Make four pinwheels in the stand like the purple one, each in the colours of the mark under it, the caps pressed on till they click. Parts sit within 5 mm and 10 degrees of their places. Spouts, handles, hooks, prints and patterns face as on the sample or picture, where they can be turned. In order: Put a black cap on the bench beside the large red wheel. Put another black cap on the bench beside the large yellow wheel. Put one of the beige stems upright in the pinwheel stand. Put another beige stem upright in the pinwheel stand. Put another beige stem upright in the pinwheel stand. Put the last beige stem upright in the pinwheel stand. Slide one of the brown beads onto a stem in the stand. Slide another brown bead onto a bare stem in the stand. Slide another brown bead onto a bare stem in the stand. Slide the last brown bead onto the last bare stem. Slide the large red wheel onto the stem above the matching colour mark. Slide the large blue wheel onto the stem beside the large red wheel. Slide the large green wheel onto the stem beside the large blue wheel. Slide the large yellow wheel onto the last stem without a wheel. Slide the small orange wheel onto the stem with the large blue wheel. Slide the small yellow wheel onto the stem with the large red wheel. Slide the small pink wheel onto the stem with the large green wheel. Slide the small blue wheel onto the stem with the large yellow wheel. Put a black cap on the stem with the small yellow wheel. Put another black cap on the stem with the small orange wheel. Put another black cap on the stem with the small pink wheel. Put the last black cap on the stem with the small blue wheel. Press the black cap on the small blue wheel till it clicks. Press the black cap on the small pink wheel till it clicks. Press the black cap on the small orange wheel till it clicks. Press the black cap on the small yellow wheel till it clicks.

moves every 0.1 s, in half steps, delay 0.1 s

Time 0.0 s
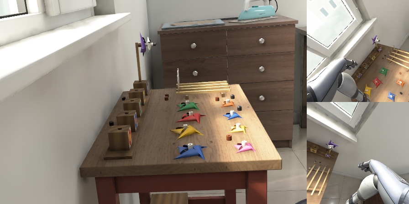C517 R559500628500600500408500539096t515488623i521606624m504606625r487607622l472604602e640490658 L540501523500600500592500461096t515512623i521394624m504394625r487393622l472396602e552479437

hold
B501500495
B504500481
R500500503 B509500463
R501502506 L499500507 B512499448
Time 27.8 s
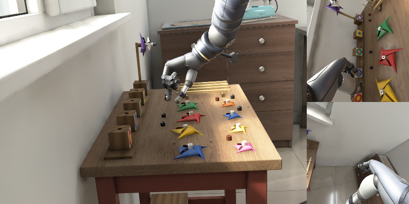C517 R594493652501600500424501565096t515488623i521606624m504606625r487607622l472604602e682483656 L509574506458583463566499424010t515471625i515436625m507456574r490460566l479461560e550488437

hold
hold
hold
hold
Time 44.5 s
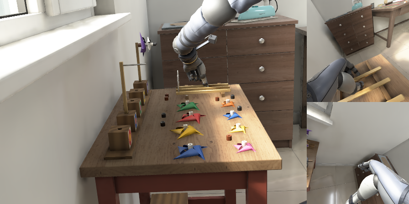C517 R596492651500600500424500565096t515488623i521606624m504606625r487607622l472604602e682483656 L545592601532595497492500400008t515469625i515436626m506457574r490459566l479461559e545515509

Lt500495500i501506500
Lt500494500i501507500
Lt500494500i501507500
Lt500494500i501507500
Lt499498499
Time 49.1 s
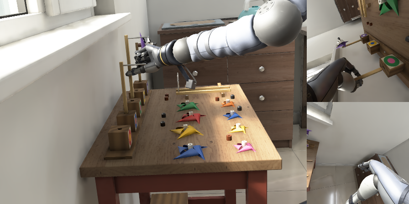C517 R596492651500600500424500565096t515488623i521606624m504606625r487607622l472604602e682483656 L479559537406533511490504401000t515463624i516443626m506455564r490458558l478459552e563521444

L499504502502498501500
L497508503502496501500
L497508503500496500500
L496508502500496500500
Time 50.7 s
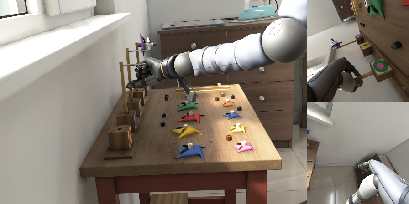C517 R596492651500600500424500565096t515488623i521606624m504606625r487607622l472604602e682483656 L478570537406532508493504400000t515463624i516443626m506455564r490458558l478459552e569531450

L500522500t501495498i501506498
Lt500498500i500502500
L500504500t500501500i500499500
Lt500502500i500498500
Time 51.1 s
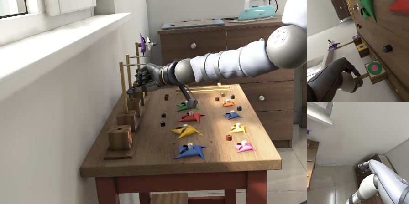C517 R596492651500600500424500565096t515488623i521606624m504606625r487607622l472604602e682483656 L478574537406532508493504400000t515464625i516443626m506455564r490458558l478459552e572535453

Lt500503500i500497500
Lt500504500i499496500
Lt500504500i499495500m500500502r500502503l500500502
Li499496499m500501507r500503504l501502505
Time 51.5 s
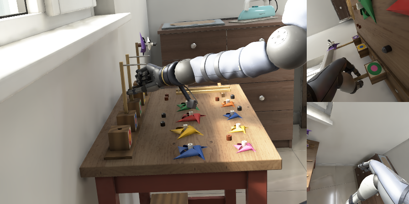C517 R596492651500600500424500565096t515488623i521606624m504606625r487607622l472604602e682483656 L478574537406532508493504400005t515467625i515439626m506455565r490458558l478459552e573535453

Lr500501506
Lm500499504l500500503
Lm500500502r500499503l500500502
Lm500500502r500500502
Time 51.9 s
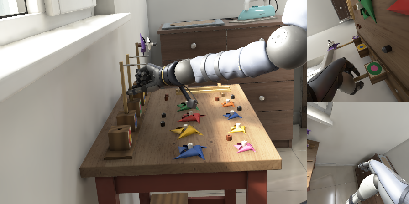C517 R596492651500600500424500565096t515488623i521606624m504606625r487607622l472604602e682483656 L478574537406532508493504400008t515469624i515436625m507456571r490459564l478460557e573535453

Li500501500m500501503r500500502l501501502
hold
L506498499
L530498499500500497500
L558500496498500493500
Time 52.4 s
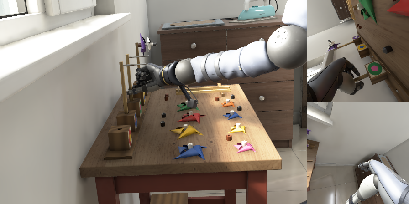C517 R596492651500600500424500565096t515488623i521606624m504606625r487607622l472604602e682483656 L479574537406532508493504400007t515469624i515437625m507457574r490459566l479461560e573535453

L583498493499500489500e508470447
L599496496499500486500e507466444
L598496513499502479500e483456460
L585496532499502470500e457452483
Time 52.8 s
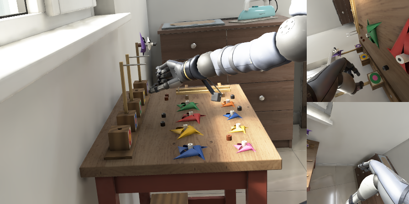C517 R596492651500600500424500565096t515488623i521606624m504606625r487607622l472604602e682483656 L498574536409541508493504400007t515469624i515437625m507457574r490459566l479461560e574529442

L565496543496500463500e444458505
L553498549496500461500
L543498551496502461500
L542498553496502461500
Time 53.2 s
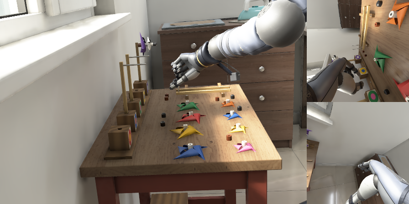C517 R596492651500600500424500565096t515488623i521606624m504606625r487607622l472604602e682483656 L513574546424564507494503400007t515469624i515437625m507457574r490459566l479461560e564521443

L539496553496502461500
L536496553496502461500
L532498555496500461500
L533498558499500460500
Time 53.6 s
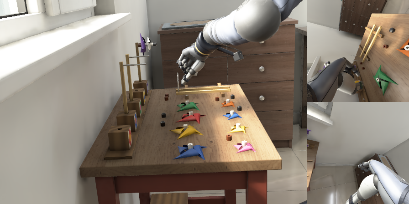C517 R596492651500600500424500565096t515488623i521606624m504606625r487607622l472604602e682483656 L522574557445584505493502400007t515469624i515437625m507457574r490459566l479461560e555519452

L533498558499500460500
L531498554496502461500
L531500554496502461500
L529502555498500462500
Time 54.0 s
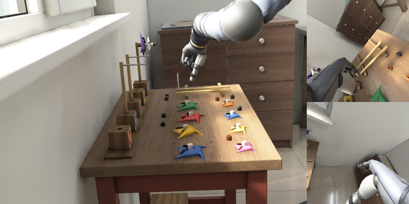C517 R596492651500600500424500565096t515488623i521606624m504606625r487607622l472604602e682483656 L529575568469595503493501400007t515469624i515437625m507457574r490459566l479461560e549520464

L529504553498500462500
L528504551498500462500
L528506551498502462500
L526510550498502462500
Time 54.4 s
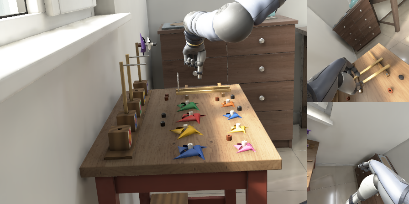C517 R596492651500600500424500565096t515488623i521606624m504606625r487607622l472604602e682483656 L537576580498600501493501400007t515469624i515437625m507457574r490459566l479461560e547522478

L523514545496500463500
L519520537497500466500
L511520522499500476500
L504520508499500486500
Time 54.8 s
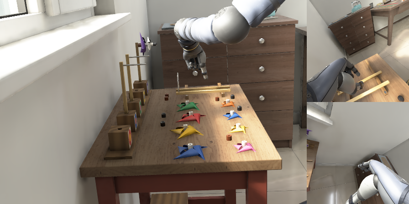C517 R596492651500600500424500565096t515488623i521606624m504606625r487607622l472604602e682483656 L543579590528596498492500400007t515469624i515437625m507456574r490459566l479461560e549525491

L502512501499500492500
hold
hold
L500514500
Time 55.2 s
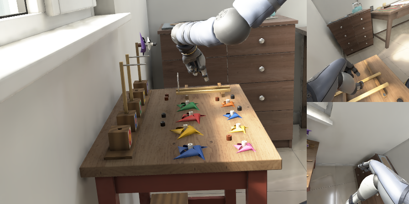C517 R596492651500600500424500565096t515488623i521606624m504606625r487607622l472604602e682483656 L544581591533594498492500400007t515469624i515437625m507456574r490459566l479461560e550526494

L500528500
L500536500
L500536500500498503500
L500530500
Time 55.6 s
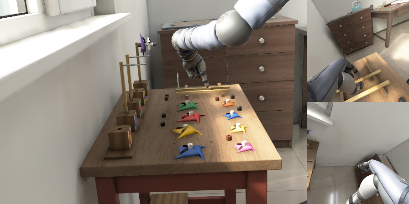C517 R596492651500600500424500565096t515488623i521606624m504606625r487607622l472604602e682483656 L544587591532595498492500400007t515469624i515437625m507456574r490459566l479461560e552528496

L500522500
L500512500
hold
hold
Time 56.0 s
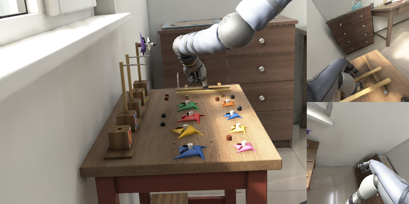C517 R596492651500600500424500565096t515488623i521606624m504606625r487607622l472604602e682483656 L544592591532595498493500400007t515469624i515437625m507456574r490459566l479461560e553529497

Lt500496500i500504500
Lt500495500
Lt500495500i500505500
Lt500495500i500505500
Lt500495500i500505500
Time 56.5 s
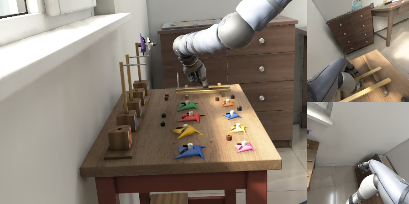C517 R596492651500600500424500565096t515488623i521606624m504606625r487607622l472604602e682483656 L544592591532595498493500400001t515465624i516441625m507456574r490459566l479461560e553529497

Lt500499500i500503500
Lt501496498i501505498
Lt501491496i502509496m500500497r500500497l500500497
Lt501489496i502509496
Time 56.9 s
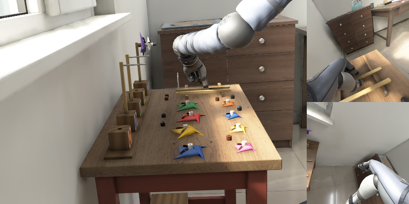C517 R596492651500600500424500565096t515488623i521606624m504606625r487607622l472604602e682483656 L544591591532595498493500400000t515464625i516442626m507456574r490459566l479461560e553529497

Lm500500497r500500497
Li501509497m500500497r500500497l501500498
Lm500500497l501499498
Lm500500497r500500497l501499498
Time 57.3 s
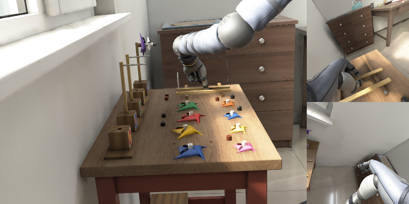C517 R596492651500600500424500565096t515488623i521606624m504606625r487607622l472604602e682483656 L544592591532595498493500400000t515463624i517443625m507456570r490460562l479461556e553529497

L500494500t501491497m500500497r500500497l500500498
L501470498501500506500t501492498i501508498m500500497l500500498
L501442496503500515500m500500497r500499497l500500498
L505424488504500527500t501493498i501507498m500500497
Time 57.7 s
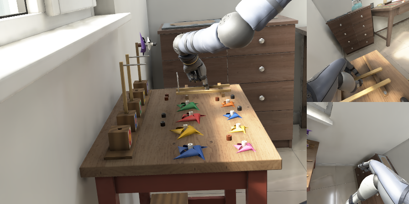C517 R596492651500600500424500565096t515488623i521606624m504606625r487607622l472604602e682483656 L544590591531595498493500400000t515463624i516443625m507456567r491460559l479460554e552529495

L505416481503500534500m500499498l500499499
L506418477504500537500r499499499e474464450
L506426477502500538500t501493498i501506498
L505432475502500538500
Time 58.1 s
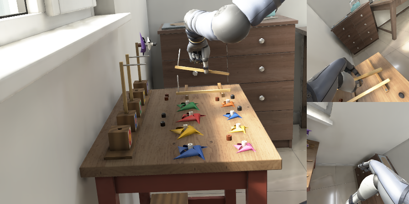C517 R596492651500600500424500565096t515488623i521606624m504606625r487607622l472604602e682483656 L544574588510600501493501400000t515463624i516443626m507455564r491459557l479459552e547522484

L503438474504500537500m500500501r500499500
L498444475504502537500
L492452472504502537500r500500501
L483460473504500537500
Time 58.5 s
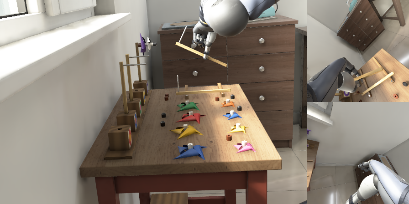C517 R596492651500600500424500565096t515488623i521606624m504606625r487607622l472604602e682483656 L543558582477597504492502400000t515463624i516443626m507455565r490458557l479459552e545518477

L475468474502500538500
L466476475504500539500
L458482473504500539500
L446492474504500537500
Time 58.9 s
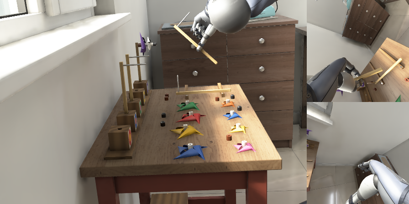C517 R596492651500600500424500565096t515488623i521606624m504606625r487607622l472604602e682483656 L536550576450586507492503400000t515463624i516443626m507455565r490458558l479459552e544515470

L438500475504500537500
L427508476504500539500
L420512478504500539500
L411516479505500538500
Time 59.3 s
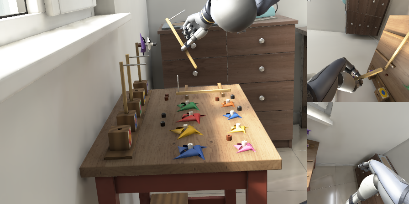C517 R596492651500600500424500565096t515488623i521606624m504606625r487607622l472604602e682483656 L522549571428568509491503401000t515463624i516443626m507455565r490458558l479459552e546514463

L403518482504500537500
L400520490503500534500
L398522498504500529500
L399522503504500524500
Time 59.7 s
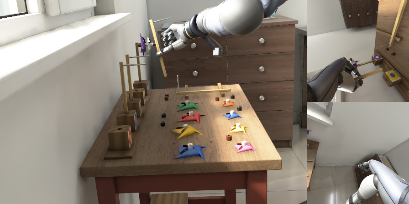C517 R596492651500600500424500565096t515488623i521606624m504606625r487607622l472604602e682483656 L500551567412546511490504401000t515463624i516443626m507455565r490458558l479459552e549516460

L411524504502500520500e505524532
L444528505501500511500e506522528
L477528502501500506500e510522519
L496516499
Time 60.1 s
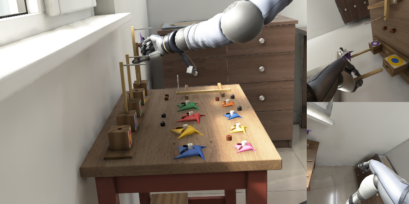C517 R596492651500600500424500565096t515488623i521606624m504606625r487607622l472604602e682483656 L482557568406533512489504401000t515463624i516443626m507455565r490458558l479459552e550521466

L500504500
Lt502494499
hold
hold
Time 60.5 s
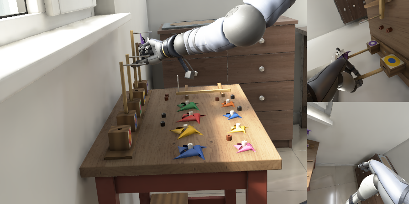C517 R596492651500600500424500565096t515488623i521606624m504606625r487607622l472604602e682483656 L481559568406532512489504401000t515463624i516443626m507455565r490458558l479459552e551523467

hold
hold
L500498500
L500498500
hold
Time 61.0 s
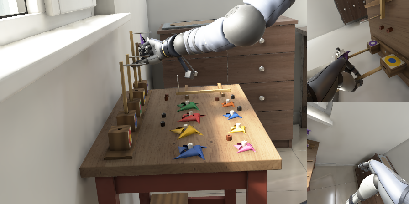C517 R596492651500600500424500565096t515488623i521606624m504606625r487607622l472604602e682483656 L481559568406532512489504401000t516463625i516443626m507455565r490458558l479459552e551523467

hold
L500504500497498500500
L500508500494496501500
L499508502494498501500
L499506502494498501500
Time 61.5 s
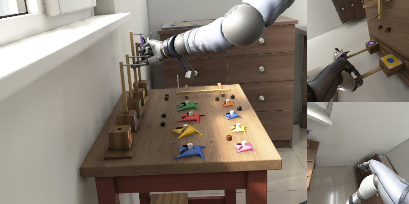C517 R596492651500600500424500565096t515488623i521606624m504606625r487607622l472604602e682483656 L481560568406532509491501400000t516463625i516443626m507455565r490458558l479459552e551523467

L500512500
L500518500t500493498
L500518500
L500512500
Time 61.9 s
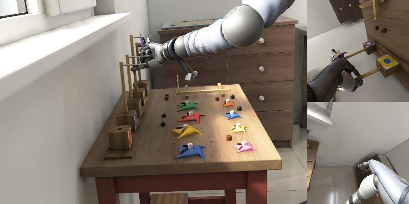C517 R596492651500600500424500565096t515488623i521606624m504606625r487607622l472604602e682483656 L480563568406532508491499400000t516463625i516443626m507455565r490458558l479459552e551524469

hold
hold
hold
L500514500
L500526500
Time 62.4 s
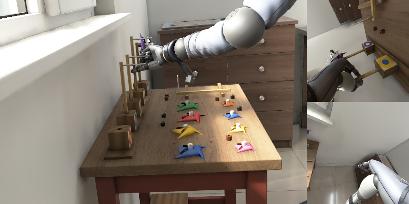C517 R596492651500600500424500565096t515488623i521606624m504606625r487607622l472604602e682483656 L480564568406532508491499400000t515463625i516443626m507455565r490458558l479459552e552525469

L503534500
L501534498
L500528500
L500522500t500495498i501505498
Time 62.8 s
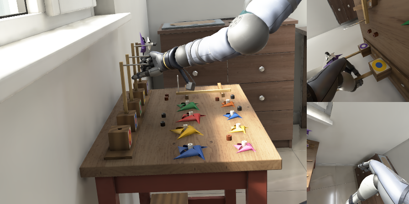C517 R596492651500600500424500565096t515488623i521606624m504606625r487607622l472604602e682483656 L480570568406532508491499400000t515463625i516443626m507455565r490458558l479459552e555529471

L500512500t500498499i500502499
Lt500501500i500499500
Lt500502500i500498500
Lt500503500i500497500
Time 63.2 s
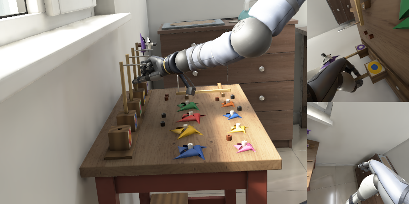C517 R596492651500600500424500565096t515488623i521606624m504606625r487607622l472604602e682483656 L480574568406532508491499400000t515464625i516442625m507455565r490458558l479459552e557531473

Lt500504500i499496500
Lt500505500i499495500m500500502r500500502l500501503
L500500500i499497500m500503505
Lm500502505r500501506
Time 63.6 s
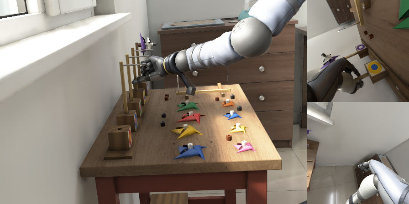C517 R596492651500600500424500565096t515488623i521606624m504606625r487607622l472604602e682483656 L480574568406532508491499400006t515468625i515438625m507455565r490458558l479459553e557531472

Lm499500503l501502503
Lm499500502r500501505l501502503
Lm500500502r500501503
Lm500501503r500500502l500500502
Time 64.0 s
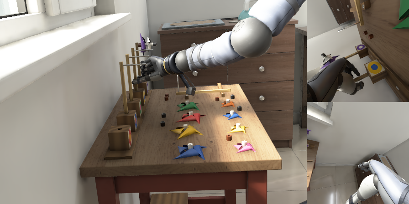C517 R596492651500600500424500565096t515488623i521606624m504606625r487607622l472604602e682483656 L480574568406532508491499400008t515470625i515437625m506457570r490459564l479462557e557531473

Lm500500502r500500501
L506500499m500500502
L530500499501500496500m500499502l500499501
L558498496499500492500
L583498493498500490500
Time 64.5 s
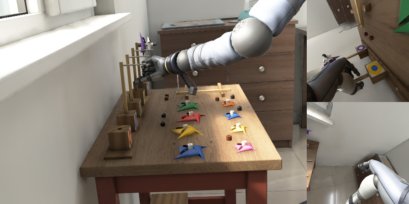C517 R596492651500600500424500565096t515488623i521606624m504606625r487607622l472604602e682483656 L483574568406533508491500400008t515470625i515437625m507457573r490460566l479461559e557531471

L599496493499500486500
L597498499499500476500
L581496505498498467500e483478486
L564496511496498463500
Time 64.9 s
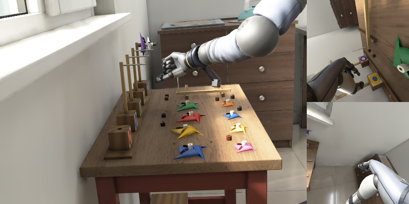C517 R596492651500600500424500565096t515488623i521606624m504606625r487607622l472604602e682483656 L503574567411544508491499400008t515470625i515437625m506457574r490460566l478461560e558529464

L549498512496500463500
L543496514498500462500
L538496513496500461500
L535496514496500461500
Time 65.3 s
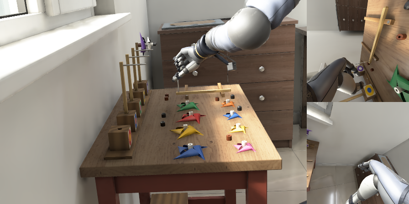C517 R596492651500600500424500565096t515488623i521606624m504606625r487607622l472604602e682483656 L516574569426567506492499400008t515470625i515437625m506457574r490460566l478461560e553524464

L534498515499500460500
L531498515499498460500
L529498516496498461500
L529498516498500462500
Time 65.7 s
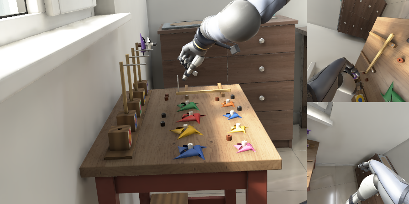C517 R596492651500600500424500565096t515488623i521606624m504606625r487607622l472604602e682483656 L524574572449586504492500400008t515470625i515437625m506457574r490460566l478461560e548520468

L527500514498500462500
L527502514498500462500
L527502514496500461500
L527504514496500461500
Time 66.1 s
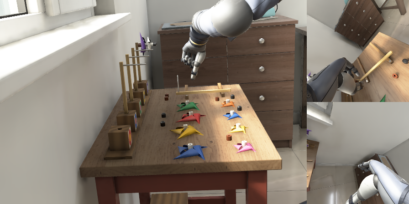C517 R596492651500600500424500565096t515488623i521606624m504606625r487607622l472604602e682483656 L531574575472596502492500400008t515470625i515437625m506457574r490460566l478461560e545517472

L526506516499498460500
L524508515499498460500
L523510513498500462500
L521514512496500463500
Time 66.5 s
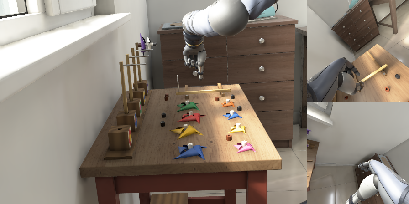C517 R596492651500600500424500565096t515488623i521606624m504606625r487607622l472604602e682483656 L538576579505600499493500400008t515470625i515437625m506457574r490460566l478461560e545518478

L515518510498500467500
L509520505499500476500
L506520502500500484500
L503512500499500492500
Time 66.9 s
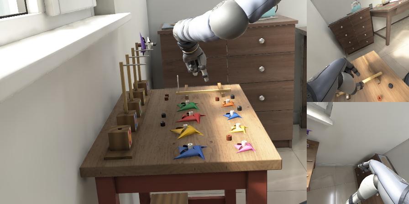C517 R596492651500600500424500565096t515488623i521606624m504606625r487607622l472604602e682483656 L542579581527596498492500400008t515470625i515437625m506457574r490460566l478461560e546521483

hold
hold
L500500500
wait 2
L498502499
hold
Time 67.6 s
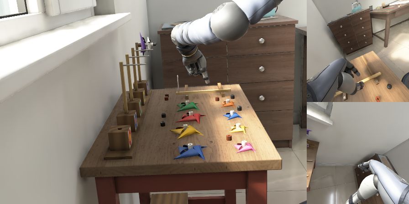C517 R596492651500600500424500565096t515488623i521606624m504606625r487607622l472604602e682483656 L543581581532595497492500400008t515470625i515437625m506457574r490460566l478461560e547522484

L500502500
hold
hold
hold
L500514500
